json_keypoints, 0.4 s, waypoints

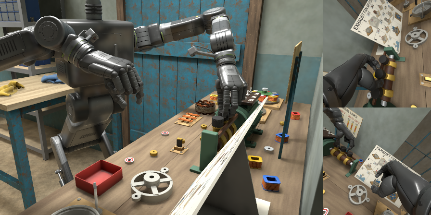R 513 -152 240, 19 28 -94, 82 48 31, 15, tips 15 26 124, 15 68 125, 6 43 74, -10 41 66, -21 39 60. L 559 154 163, -1 0 -100, -86 52 1, 37, tips 15 -21 124, 24 -72 125, 6 -73 126, -10 -40 66, -21 -40 58. Camera 1002 -451 414, -74 60 -32, 63 78 1
{"right": {"points": [491.2, -186.4, 352.6, 499.0, -160.8, 234.3, 527.8, -144.0, 245.1], "thumb": [15.0, 25.7, 124.1], "index": [15.5, 68.4, 125.2], "middle": [6.5, 43.2, 74.5], "ring": [-9.9, 40.5, 66.2], "little": [-21.3, 39.1, 60.0]}, "left": {"points": [559.6, 153.7, 283.0, 534.3, 168.8, 163.2, 582.9, 139.5, 162.8], "thumb": [15.0, -20.7, 124.5], "index": [24.1, -72.1, 125.4], "middle": [6.4, -72.9, 125.8], "ring": [-10.2, -40.5, 65.7], "little": [-21.5, -39.8, 58.3]}}

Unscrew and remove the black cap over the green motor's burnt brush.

{"right": {"points": [491.1, -186.5, 352.7, 498.9, -161.0, 234.4, 527.9, -144.0, 245.2], "thumb": [15.6, 25.3, 124.6], "index": [15.4, 68.7, 125.2], "middle": [6.4, 43.2, 74.5], "ring": [-9.9, 40.6, 66.3], "little": [-21.1, 39.1, 60.0]}, "left": {"points": [560.1, 153.7, 282.8, 548.6, 179.8, 162.9, 570.8, 127.7, 162.8], "thumb": [15.1, -20.5, 124.5], "index": [24.3, -72.0, 125.3], "ring": [-10.3, -40.2, 65.7], "little": [-20.7, -38.8, 59.6]}}
